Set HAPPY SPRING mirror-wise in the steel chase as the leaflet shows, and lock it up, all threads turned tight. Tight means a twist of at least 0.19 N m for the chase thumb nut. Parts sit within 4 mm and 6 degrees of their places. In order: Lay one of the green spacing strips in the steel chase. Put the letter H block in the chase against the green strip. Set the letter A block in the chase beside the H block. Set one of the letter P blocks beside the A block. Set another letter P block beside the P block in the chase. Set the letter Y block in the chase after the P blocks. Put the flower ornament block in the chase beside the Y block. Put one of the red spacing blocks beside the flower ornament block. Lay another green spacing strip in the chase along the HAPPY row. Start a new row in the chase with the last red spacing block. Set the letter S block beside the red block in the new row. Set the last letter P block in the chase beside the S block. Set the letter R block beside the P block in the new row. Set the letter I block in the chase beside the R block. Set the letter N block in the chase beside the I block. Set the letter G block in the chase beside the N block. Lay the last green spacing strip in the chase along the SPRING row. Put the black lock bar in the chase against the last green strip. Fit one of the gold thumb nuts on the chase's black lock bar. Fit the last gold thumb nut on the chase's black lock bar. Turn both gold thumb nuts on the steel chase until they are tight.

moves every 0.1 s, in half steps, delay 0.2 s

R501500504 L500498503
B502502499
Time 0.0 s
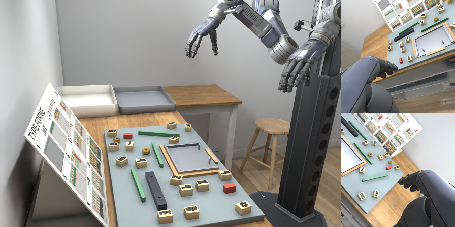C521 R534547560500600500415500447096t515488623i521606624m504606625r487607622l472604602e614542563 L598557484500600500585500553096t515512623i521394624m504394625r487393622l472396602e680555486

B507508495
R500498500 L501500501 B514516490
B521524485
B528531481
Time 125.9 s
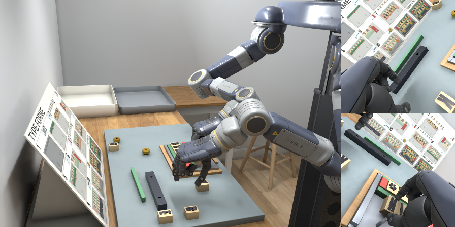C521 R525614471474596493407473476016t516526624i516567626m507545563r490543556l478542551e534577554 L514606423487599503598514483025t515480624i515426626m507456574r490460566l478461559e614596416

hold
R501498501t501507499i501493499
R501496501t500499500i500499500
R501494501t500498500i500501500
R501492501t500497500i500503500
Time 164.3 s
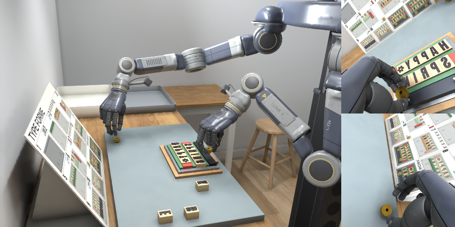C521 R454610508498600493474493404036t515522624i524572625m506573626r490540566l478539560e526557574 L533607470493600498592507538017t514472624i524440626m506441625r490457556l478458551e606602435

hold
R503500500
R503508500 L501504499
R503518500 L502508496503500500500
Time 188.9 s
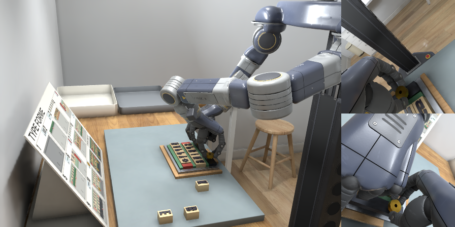C521 R528612494493600498401493492017t513530624i524562625m505562625r490542556l478541551e560596568 L534611470502600501401502487017t515470624i524437625m506438625r490457556l478458551e557546417

hold
R503496500t503509498i499496499m500497499 L504494499t500491498i499503499m500502499
R503492500t500501500i500499500m500499500 L504490499499494501500t501500500i500501500m500501500
R500488500t500498500i500501500m500501500 L504488499501472501500t500501500i500498500m500498500
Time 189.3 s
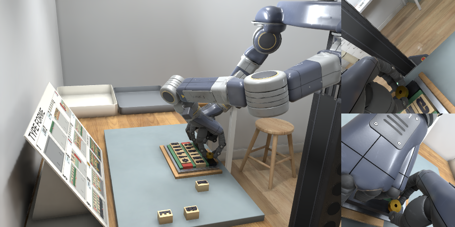C521 R528611494493600499401493492017t514530624i524562625m505562625r490542556l478541551e560596568 L534611470502600500400502492017t515470624i524437625m506438625r490457556l478458551e556546418

R503486500501496499500t500498500i500503500m500503500 L503486497503446503500t500502500i500497500m500497500e528506456
R503490500501474499500t500497500i500505500m500504500 L502490496506418503500t500503500i500496500m500495500e549512432
R501496501503446500500t500497500m500504500r500499502l500499501e501484561 L503496494508398500500m500497500e574526415
R501500504503420500500t501498500r500497503l501498503 L505498490511390501500i500498500m500498500r500501502l500501501
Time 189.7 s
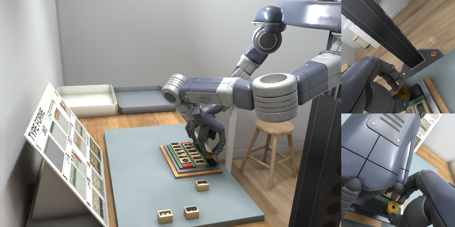C521 R528609494493600498401493488022t514527625i524564625m505564626r490542556l478541551e558596567 L534609470500600502407501464022t515472625i524435625m506436625r490457556l478458551e559546413

R501500504500402500500m501502500r500499506l501498505e491444613 L506498489510390502500i499499500m500499500r500502506l500502505e611534416
R502500509499398499500r500499504 L506498492508398503500r500502504l500501504e605522432
R501500513499404499500r500500503 L506500497504406504500r500502506l501501506e593510448
R498500513499412499500i499501500r500500502l500500502 L503500500503412503500m500499500r500501505
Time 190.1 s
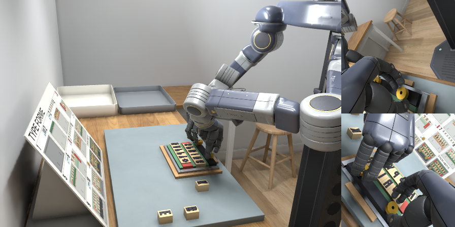C521 R528609494494600496421493439027t514525625i524567625m506568626r490540559l479539554e558589585 L535609468496600507453505412027t515475625i524432625m506433625r490458558l478460552e579553394

R497498508499418499500r500500502e459424535 L501500501501418501500r500501505l501501504
R497498503499422499500r500500502l500500502 L504500502500422500500r500500502l500500502e542488481
R497498500499424499500r500500502 L506498503500424500500r500500501e544534498
R499498499499424499500r500500502l500500502 L504498504500426500500e543574515
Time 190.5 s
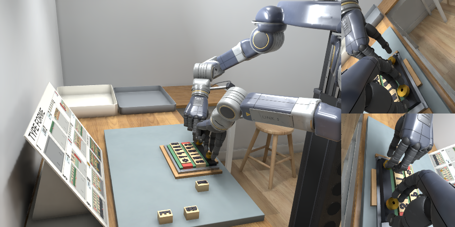C521 R528609496499600494484494402028t514525625i523568625m506568626r490540563l478539557e550570600 L535609468490599503526506404028t515475625i524432625m506432625r490460565l479461559e596553385

R501498499499424499500r500500502 L501498501501424499500
R501498499500420500500m500499499 L500500503501418499500
R500498500501410501500 L498500510501410499500
R500500497501402501500 L495500512504402499500
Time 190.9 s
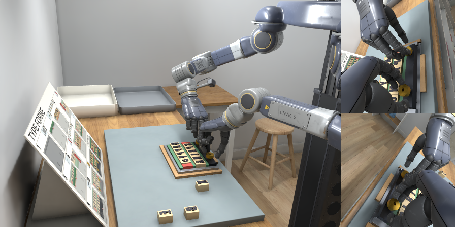C521 R527609496503600494540493409028t514525625i523568625m506569626r490540566l478539559e540563595 L535609468490600499574506433028t515475625i524432625m506432625r490460566l479461559e605564387

R503502492501394504500e437464395 L495500507504394499500
R505504488503388506500e445458385 L500504503504392499500
R505508490502388509500e459464380 L506510500506408500500
R504510496501392507500e476470395 L507514499503434500500
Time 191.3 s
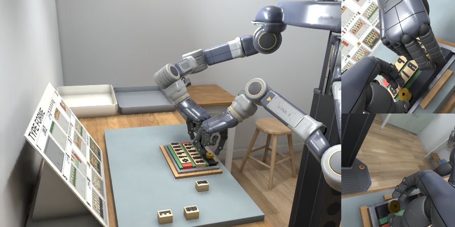C521 R527609495504600498592496462028t514525625i523568625m506568625r490540566l478539559e528559577 L534609470493600497600507502028t515475625i524432625m506432625r490460566l479461559e602585405

R504508499501410504500e484470417 L504514499500466500500
R503506500501434501500e489462443 L503510500
R500502500500466500500 L503504500499498499500
R500500500
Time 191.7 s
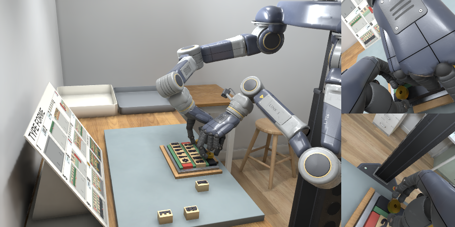C521 R528611494501600500596499528028t514525625i523568625m506568625r490540566l478539559e521551555 L535611470494600498591507541028t515475625i524432625m506432625r490460566l479461559e597594419

hold
Rt501500500
Rt501506500i500495500m500496500 Lt500493499i500505500m500504500
hold
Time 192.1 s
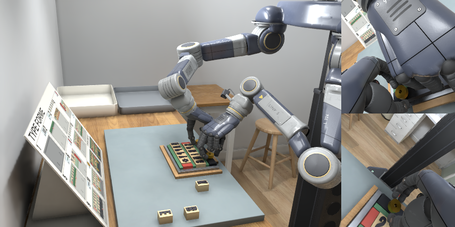C521 R528611494501600500591499542028t514525625i523568625m506568625r490540566l478539559e521548551 L535611470494600497591506542028t515475625i524432625m506432625r490460566l479461559e597594420

R501500501500504500500i500495500m500496501 Li500505500m500504501
R501500501500510500500t500500499i500494500m500496501 L501500501500502500500t500501500i500501500m500504500
R503500503500520500500i500499500m500498500 L501500501500504500500m500505500
R501502501500544500500t501508498i500496499m500498498r500500499e501506534 L501498501500510500500t500496499i499503499m500502499
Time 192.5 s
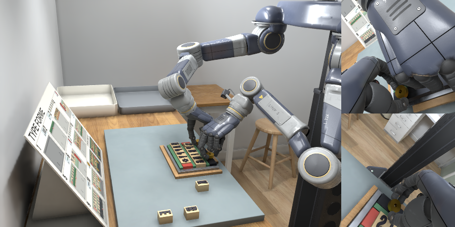C521 R528611494501600500592499540021t515529625i524564626m506564626r490540566l478539559e521548551 L535611470494600497591506542021t515471624i524435626m506435626r490460566l479461559e596594420

R501502501500570500500t502516496i499495498m500496497r500500497l501501498 L501498501500520500500t501489497i499506498m500503498r500500498l500500498
R500500503500590497500t503520495i499492497m500493497e514524581 L503500500500544500500m500504498r500500497e527478449
R500500503497604494500m499491497r500500497l501501497 L503500500500570500500t500489497i499507498l501500497
R503500503496610493500t503515496m499492497r500500497e538534608 L503498500500592500500t500489497m500504498r500500497e542434400
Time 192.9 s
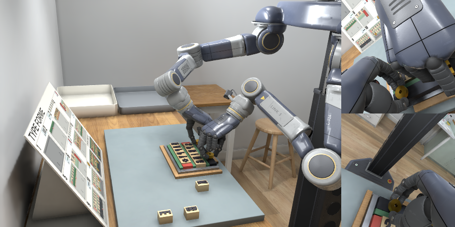C521 R528612494501600500600499501018t514530624i524563626m506564625r490540564l479539558e521550559 L535612470494600498595506530019t516470624i523436625m506437625r490460565l479461558e598593417

R503500503496608493500t503516495i498492497m499491496r500500497l500500498 L503500500501602499500t500488497m500505498r500500497l501499498
R503498503496596496500t504516495r500500497l500500498e551524592 L503500500503596500500t501487496i499508498l500500498
R504498502497586500500r500500497l500500498 L503498500503586500500t502485496i499509498m500507498r500500497l500500498
R503500500500580500500t503512497i499494498m500493497l500501498e539504561 L503500500503580500500m500507497l500500498
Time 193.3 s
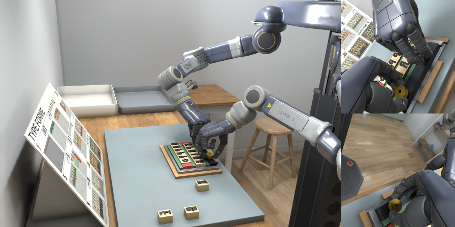C521 R528612494505600496570494429017t514531624i524563625m506564625r490540561l479540555e529557582 L535612470495600501593505462018t515470624i523436625m506437625r490460561l479460555e605580398

R503500500499578499500t502511497r500501497l500501498 L501500501501578499500i499510497r500499497l500499498
R504500502497576500500l500501498e536506543 L501500501501576499500m499508497l500499498
R504500502499576501500l500501498e540530529 L501500501501576499500e460486509
R503500500500578500500t502512497r499501499 L501498501501578499500r499499499l500499498
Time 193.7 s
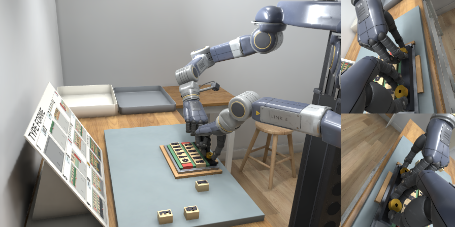C521 R528612495501600494517494402018t515531624i524563625m506564625r490541558l478541553e538558596 L534612470497600505555506417018t515469624i524436626m506437625r490459558l479460553e600558386

R504500499500578500500t503514496i499492498m500492497 L501498501501580499500
R504500499500582500500t503516495i498491497m500491496r499502499 L503498503500584500500e430500536
R501500499500588500500e549602447 L503498503499590501500t501489497i499508498m501505498r500499499
R501498499500596500500 L503498503499594501500t501490497i499507498m501504498
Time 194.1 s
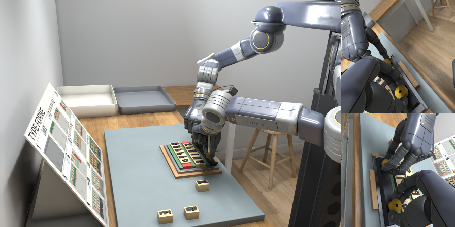C521 R528612494497600494460493409018t514531624i524563625m506564625r490542556l478542551e547567600 L534612470501600506500506400017t515469624i524436625m505438625r490458557l478459551e590557389

R500498497501604501500i499492498 L504500502497602503500t501488496r500499499e407476567
R500498497501600501500e515570382 L504500502496608504500t501485496i498508498m500505498
R500498500501582501500 L504498502494610505500t502483495m499506498
R501500501501556501500 L503498500496602504500e437470573
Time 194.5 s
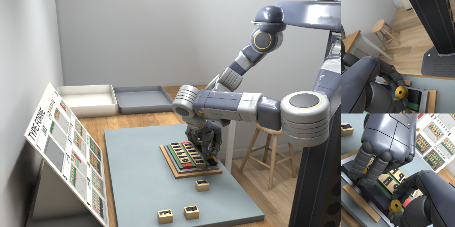C521 R528612494495600496414493450018t515530624i523562625m506563625r490543556l478542551e556589584 L534612470503600504440505420018t515471624i524437625m506438625r490458556l478458551e572554401

R501500501501528501500 L503498500499580501500i499508497m500505498
L503498500499554501500t501485495m500504498
L503498500499526501500t501487497i500506498m500502499
R501498501503500500500 Lt500488497m500502499
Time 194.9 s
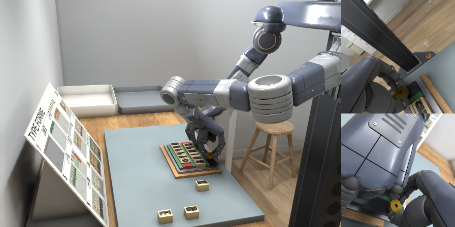C521 R528612494493600498401493491017t514530624i524562625m506563625r490543556l478542551e558595569 L534612470502600501401502485018t516470624i523437625m506439625r490457556l478458551e558548416

hold
Rt503516496i499494498m500493498 Lt500487496
Rt502509498i499497499m500496499 Lt500492498i499504499m500502499
R501494501t500502500i500499500m500499500 L503494500t500499500i500501500m500501500
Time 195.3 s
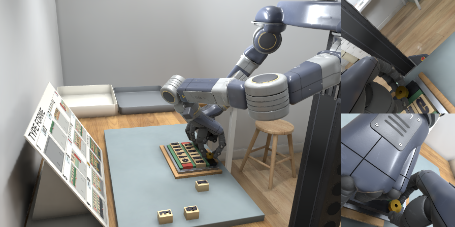C521 R528612494493600499401493491018t515530624i524562625m506563625r490543556l478542551e557595568 L534612470502600500400502492018t515471624i524437625m506438625r490457556l478458551e557548418

R501490501t500499500i500501500m500501500 L503490500500490500500t500501500i500499500m500499500
R501486501t500498500i500502500m500503500 L503486497503466500500t500502500i500497500m500497500e517500471
R503488500500490500500t500498499i500503499m500504499 L503488497506438503500t501503500i500496500m500496500e534508448
R504492499500466500500i500503500m500502500 L503492497507410502500e558522426
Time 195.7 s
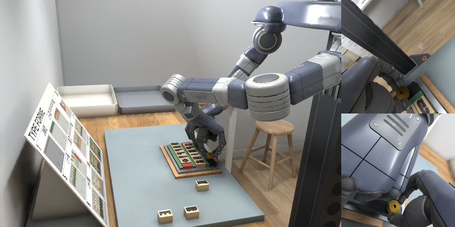C521 R528610494493600499401493492021t515527625i524563626m506564625r490543556l478542551e557595568 L534610470502600500401502485021t515473625i524436625m506437625r490457556l478458551e557547417

R503496500500438500500i500503500m500501500r500499502l500499501e498476575 L503496494511392501500i500498500m500497500r500502503l500501501e582534415
R501496501500410500500t500499500m500501500r501497503l501498505 L505498490511386501500r500502506l500502505
R501498504500396500500i500502500m500501500r500498506l500499503 L506498489510390502500r500502506l500501504e613534422
R501500510500400500500r500499504l501498504 L506498495507400505500t499500500r500500503l501501506e604522439
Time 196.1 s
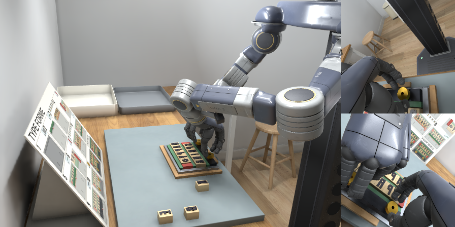C521 R528609494494600497409493459026t515526624i524567625m506567625r490542557l478541552e556592576 L534609469498600506434503425027t516475625i524433626m506433625r490459557l478459551e569551402

R499500514499408499500l501498503 L504498499504410504500r500500502e589512455
R499500511497414497500r500500502 L504500502503416503500r500500502l501501504
R497498506499420499500r500500502l500500502 L504500502500420500500r500500502l500500502
R496498501499422499500r500500502 L504500502500422500500r500500502e547512490
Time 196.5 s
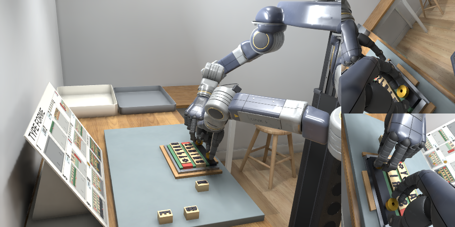C521 R528609496497600495460494408027t515526624i524568625m506568625r490540562l479539557e551575598 L535609468491599506501506400028t515475625i524432625m506432625r490460562l479461558e592556388

R499498499499422499500r500500502l500500501e463472480 L504498502501422499500r500500502e542536502
R500496497497422500500r500500502l500500501 L503498503501422499500r500500502
R504498499499420499500r500500502 L501498504501420499500e520570531
R503498500500412500500 L498498507501414499500
